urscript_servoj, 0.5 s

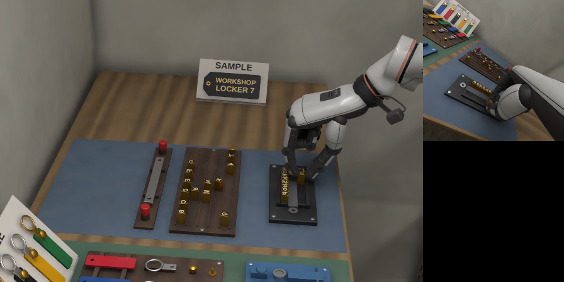R joints 47 -11 125 34 64 -106, 467 -199 40, 13 5 -99, 95 27 14, 0, tips 22 51 176, 23 81 178, 9 64 89, -15 61 80, -31 60 72. Torso joints 285. Base. Camera 170 947 799, 34 -79 -51, -91 -41 3
servoj([0.8151, -0.1951, 2.1795, 0.5851, 1.1128, -1.8508])
rq_move(254)
set_thumb([0.022, 0.051, 0.176])
set_index([0.023, 0.081, 0.178])
set_middle([0.009, 0.064, 0.089])
set_ring([-0.015, 0.061, 0.080])
set_little([-0.031, 0.060, 0.072])
set_torso([0.285])
set_base([0.000, 0.000, 0.0000])

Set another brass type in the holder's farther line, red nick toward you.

servoj([0.8152, -0.1942, 2.1812, 0.5876, 1.1091, -1.8536])
rq_move(246)
set_thumb([0.022, 0.048, 0.176])
set_index([0.023, 0.084, 0.178])
set_little([-0.031, 0.059, 0.072])
set_base([0.000, 0.000, -0.0001])
